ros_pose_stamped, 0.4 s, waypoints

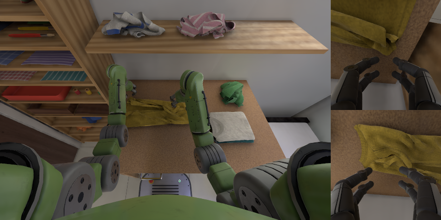R 529 -90 918, 29 6 -96, -19 98 0, 60, tips 18 -38 146, 18 38 147, -18 38 146, -18 -38 146. L 656 251 860, 32 4 -95, -12 99 0, 29, tips 18 23 146, 18 -23 146, -18 -23 146, -18 22 146. Base. Head 0 57. Camera 103 1 1497, 54 0 -84, 0 -100 0
right_pose: {position: {x: 0.5287, y: -0.0901, z: 0.9183}, orientation: {x: -0.096, y: 0.984, z: 0.014, w: 0.149}}
right_gripper: {position: 0.0595}
right_thumb: {thumb_x: 0.0182, thumb_y: -0.0376, thumb_z: 0.1465}
right_index: {index_x: 0.0184, index_y: 0.0379, index_z: 0.1465}
right_middle: {middle_x: -0.0184, middle_y: 0.0378, middle_z: 0.1464}
right_ring: {ring_x: -0.0184, ring_y: -0.0380, ring_z: 0.1463}
left_pose: {position: {x: 0.6563, y: 0.2508, z: 0.8598}, orientation: {x: -0.061, y: 0.985, z: 0.009, w: 0.163}}
left_gripper: {position: 0.0292}
left_thumb: {thumb_x: 0.0184, thumb_y: 0.0226, thumb_z: 0.1461}
left_index: {index_x: 0.0184, index_y: -0.0226, index_z: 0.1464}
left_middle: {middle_x: -0.0184, middle_y: -0.0227, middle_z: 0.1465}
left_ring: {ring_x: -0.0184, ring_y: 0.0224, ring_z: 0.1462}
base: {forward: 0.0000, left: 0.0000, turn_left: 0.000}
head: {pan: -0.001, tilt: 1.000}

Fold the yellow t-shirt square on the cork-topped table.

right_pose: {position: {x: 0.5285, y: -0.0896, z: 0.9182}, orientation: {x: -0.096, y: 0.984, z: 0.014, w: 0.149}}
right_gripper: {position: 0.0599}
right_thumb: {thumb_x: 0.0182, thumb_y: -0.0373, thumb_z: 0.1465}
right_middle: {middle_x: -0.0184, middle_y: 0.0375, middle_z: 0.1465}
right_ring: {ring_x: -0.0184, ring_y: -0.0377, ring_z: 0.1464}
left_pose: {position: {x: 0.6537, y: 0.2524, z: 0.8576}, orientation: {x: -0.061, y: 0.985, z: 0.010, w: 0.164}}
left_gripper: {position: 0.0395}
left_thumb: {thumb_x: 0.0184, thumb_y: 0.0284, thumb_z: 0.1461}
left_index: {index_x: 0.0184, index_y: -0.0281, index_z: 0.1464}
left_middle: {middle_x: -0.0184, middle_y: -0.0286, middle_z: 0.1465}
left_ring: {ring_x: -0.0184, ring_y: 0.0280, ring_z: 0.1462}
base: {forward: -0.0005, left: -0.0006, turn_left: 0.000}
